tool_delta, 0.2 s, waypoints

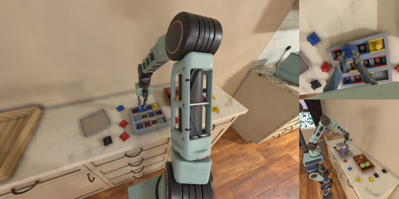R -52 559 542, -10 99 5, 95 9 30, 18. Base. Camera 637, 0 68 73, 100 0 0

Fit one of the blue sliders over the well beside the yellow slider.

R497501505500499500491 B500500500
